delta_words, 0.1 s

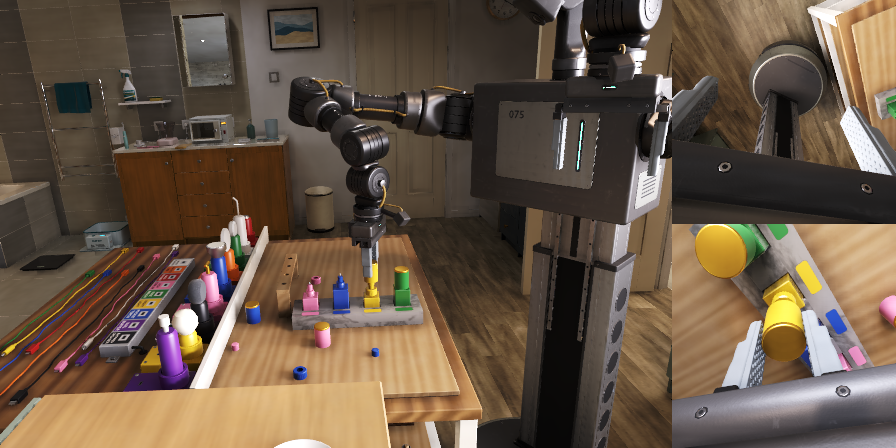R 58 443 1044, 0 100 0, -37 0 -93, 33. L 377 147 692, 0 100 0, -80 0 59, 110. Base. Camera 580, -2 30 95, 100 5 0

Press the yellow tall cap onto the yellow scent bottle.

R right 1 down 26 tipaway 0 close 33 L right 0 B500500500
